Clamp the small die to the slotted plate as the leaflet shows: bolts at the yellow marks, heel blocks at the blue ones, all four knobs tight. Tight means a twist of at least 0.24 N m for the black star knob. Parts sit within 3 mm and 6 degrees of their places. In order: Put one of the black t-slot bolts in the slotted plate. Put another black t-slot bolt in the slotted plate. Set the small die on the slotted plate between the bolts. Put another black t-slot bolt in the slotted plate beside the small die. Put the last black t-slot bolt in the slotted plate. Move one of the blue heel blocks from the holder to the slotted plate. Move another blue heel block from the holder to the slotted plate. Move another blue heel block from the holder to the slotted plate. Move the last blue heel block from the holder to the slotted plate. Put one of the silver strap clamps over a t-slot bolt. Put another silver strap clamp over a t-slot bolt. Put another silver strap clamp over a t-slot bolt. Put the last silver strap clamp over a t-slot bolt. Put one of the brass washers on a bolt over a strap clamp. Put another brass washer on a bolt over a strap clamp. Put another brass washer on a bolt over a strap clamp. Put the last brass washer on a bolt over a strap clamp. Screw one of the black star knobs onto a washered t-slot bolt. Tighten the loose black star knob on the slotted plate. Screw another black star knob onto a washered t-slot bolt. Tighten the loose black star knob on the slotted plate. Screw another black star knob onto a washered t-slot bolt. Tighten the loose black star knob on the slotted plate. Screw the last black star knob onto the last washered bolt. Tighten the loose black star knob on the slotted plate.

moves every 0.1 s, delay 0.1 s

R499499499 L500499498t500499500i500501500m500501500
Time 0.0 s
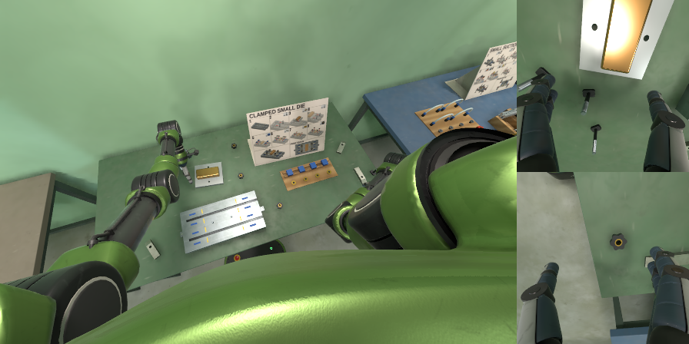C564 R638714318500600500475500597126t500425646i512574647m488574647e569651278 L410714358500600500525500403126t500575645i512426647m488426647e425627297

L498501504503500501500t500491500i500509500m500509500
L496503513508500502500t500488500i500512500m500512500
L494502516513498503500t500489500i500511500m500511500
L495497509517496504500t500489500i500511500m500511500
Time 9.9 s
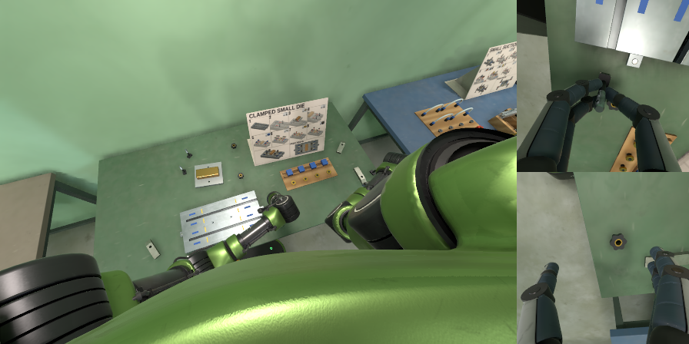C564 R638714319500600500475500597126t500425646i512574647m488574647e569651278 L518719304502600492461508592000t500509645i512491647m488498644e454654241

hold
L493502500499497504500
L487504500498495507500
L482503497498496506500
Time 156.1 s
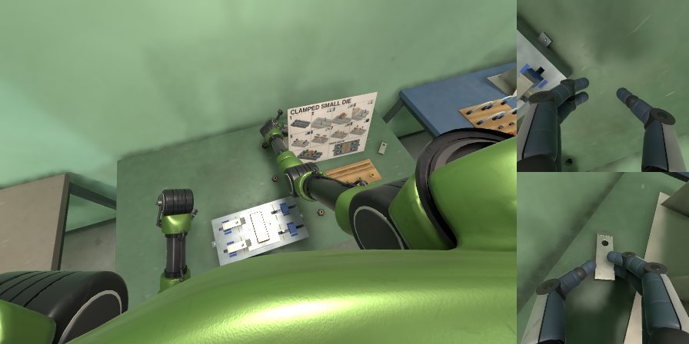C564 R540709423569559542565475428015t500484643i512511643m488521646e535639309 L427682295501600499410501543040t500529646i512472647m488472647e442650205

Rt500504500i500505503m500483495
Rt500504499
Rt500508497i500500501m500482494
hold
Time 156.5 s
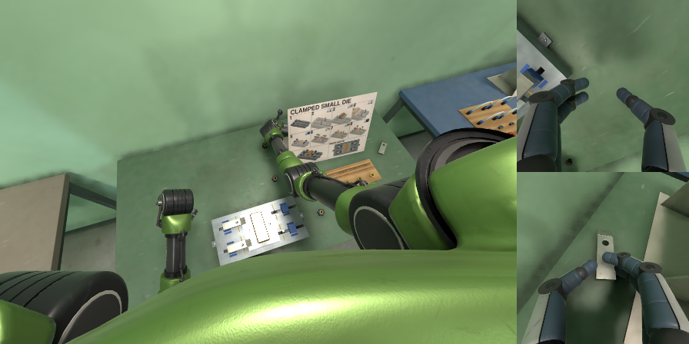C564 R540709423569559542565475428014t500483644i512508643m488522647e535639310 L427682295501600499410501543040t500529646i512472647m488472647e442650205

Rt500511497i500498500m500484495
hold
hold
Rt500511496i500499499m500482494
R501498499
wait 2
Rt500510497i500501501
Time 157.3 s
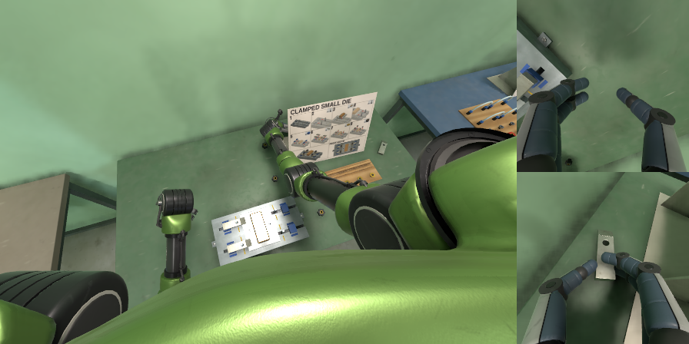C564 R540709423569559542565475428013t500484644i512506643m488522647e535639309 L427682295501600499410501543040t500529646i512472647m488472647e442650205

hold
hold
R496493498
R492489496t500509497m500484495
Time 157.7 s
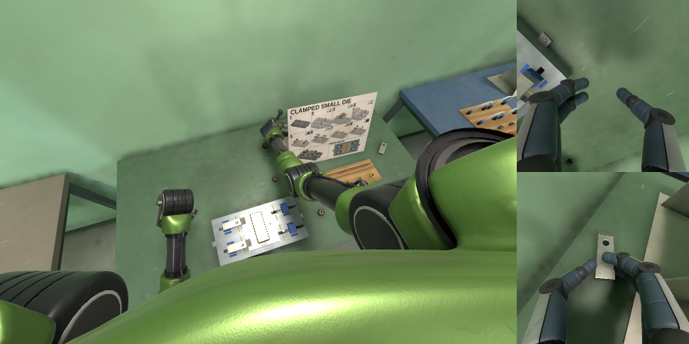C564 R540709423569559542565475428014t500483645i512507643m488521647e535639309 L427682295501600499410501543040t500529646i512472647m488472647e442650205

R486488494
R480491492i500501500
R469492489500499500500t500511495i500499499m500483494
R458493486500497500500t500513494i500497498m500481493
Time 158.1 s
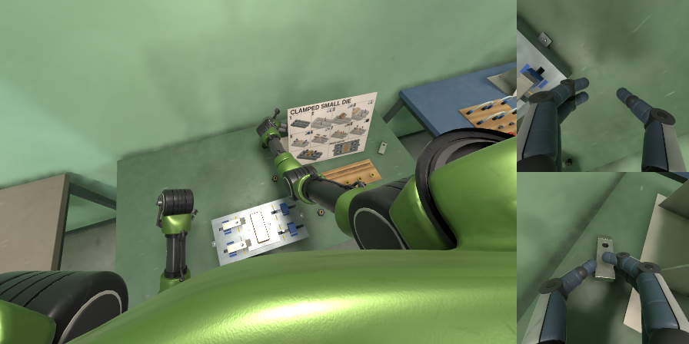C564 R534706421569559543565475428014t500483645i512508643m488521647e534641307 L427682295500600499410501543040t500529646i512472647m488472647e442650205

R451494483500496500500t500516493i500495498m500479492
R448494480500496499500t500518492i500494498m500476491
R449495477500494500500t500522489i500492496m500473488
R450495474500492500500t500523489i500493497m500472488
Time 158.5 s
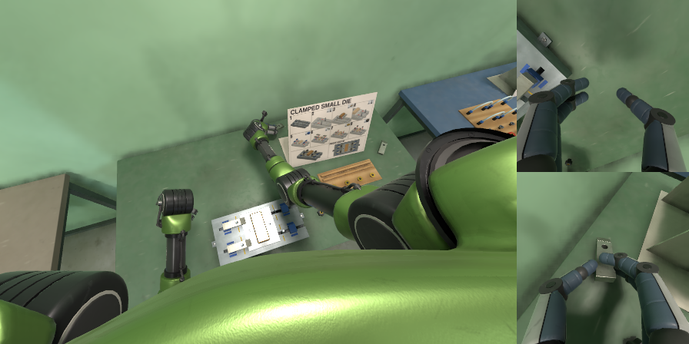C564 R517704416567559545568475432011t500484644i512503641m488521647e529641304 L427682295500600499410501543040t500529646i512472647m488472647e442650205

R452495472500488500500m500471488
R454494471501486500500t500520491i500499500
R461496474501488500500
R470496479500492500500t500517493i500502501m500474490
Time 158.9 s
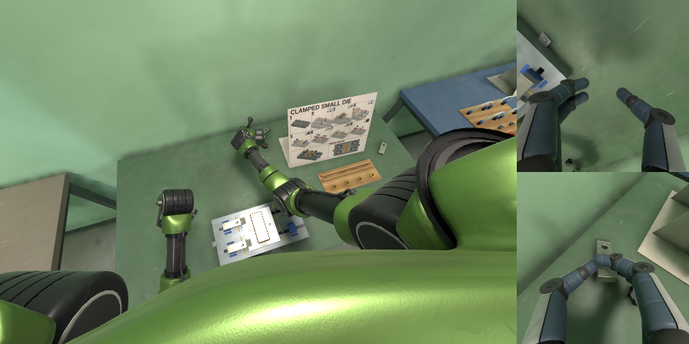C564 R498703405559559556579476443007t500486643i512497639m488523647e527645294 L427682295501600499410501543040t500529646i512472647m488472647e443650205

R482497487t500516493i500503501
Rt500515494
R498499498t500514494i500502501m500473489
hold
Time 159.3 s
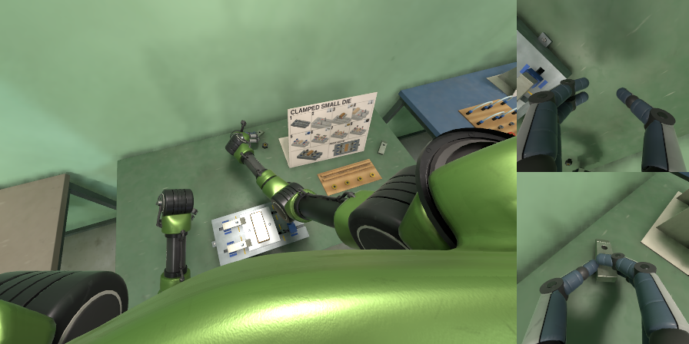C564 R494702402557559557580475446008t500485644i512500640m488523647e526646293 L427682295501600499410501543040t500529646i512472647m488472647e443650205

Ri500501501
R500499497501499500500
R497499489501497500500
R493499478500493499500
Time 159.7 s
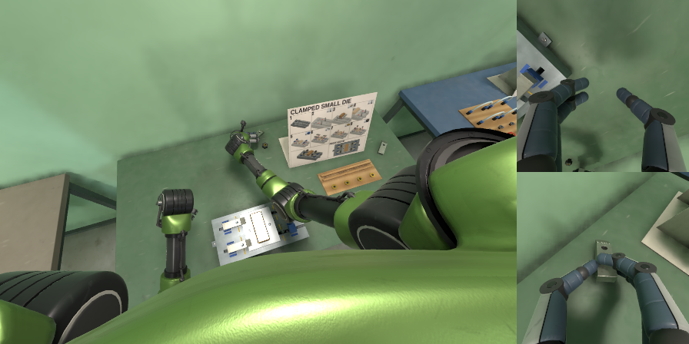C564 R493702402556559558581475446009t500485644i512501641m488522647e526646292 L427682295501600499410501543040t500529646i512472647m488472647e443650205

R489499467500487499500
R487499459500481499500
R485500454500474499500
R486499454500469499500t500513495
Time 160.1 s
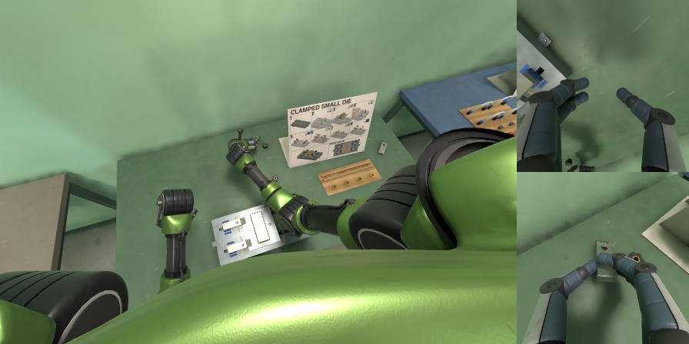C564 R489702391546559566588475461009t500485644i512501641m488522647e531650283 L427682295501600499410501543040t500529646i512472647m488472647e443650205

R486501455500468499500
R487501459500470499500
R489502466500477499500
R491502472500483500500
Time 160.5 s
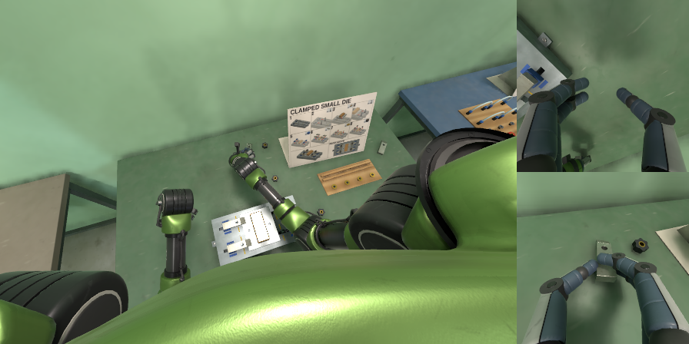C564 R483703376520559579596473496009t500485644i512501641m488522647e543654268 L427682295501600499410501543040t500529646i512472647m488472647e442651205

R492504477500488500500t500513495i500501501m500475490
R492506478500490500500i500502501
R493509480500492500500
R495511483500494500500t500512495m500476490
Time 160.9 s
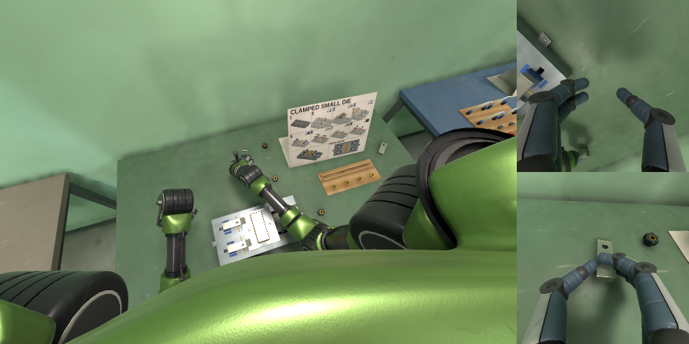C564 R480705368508559581596473511010t500485644i512502642m488522647e549655261 L427682295501600499410501543040t500529646i512472647m488472647e443651205

R497511488
R499510493500498500500
hold
Rt500514495i500499500m500475490
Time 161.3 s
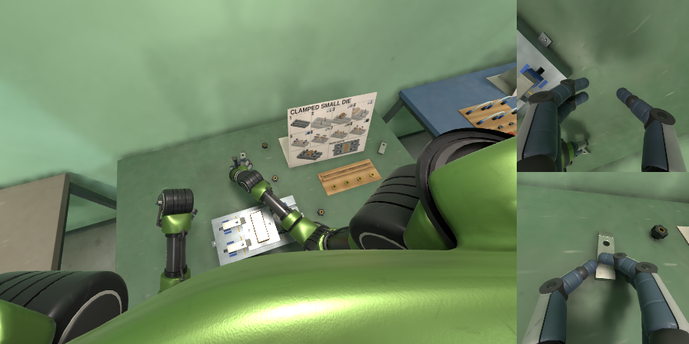C564 R478709364504559581595473515011t500484645i512503642m488522647e550655260 L427682295501600499410501543040t500529646i512472647m488472647e442651205

R500500499
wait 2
Rt500507498m500487496
Rt500499500m500499500
Rt500498500i500502500m500501500
Rt500497500i500504501m500502500
Rt500496500i500505501m500503500
Rt500491500i500515502m500507499
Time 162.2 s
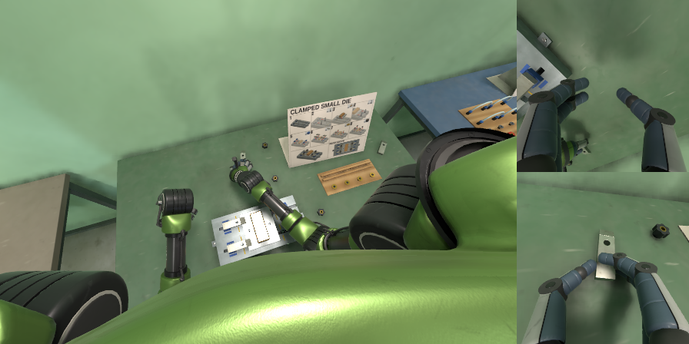C564 R478709364504559581595473515014t500482645i512503642m488524647e550655260 L427682295501600499410501543040t500529646i512472647m488472647e442651205

Rt500487500i500519503m500509499
Rt500486500i500519503m500505499
Rt500487501m500499500
Rt500488501i500507501
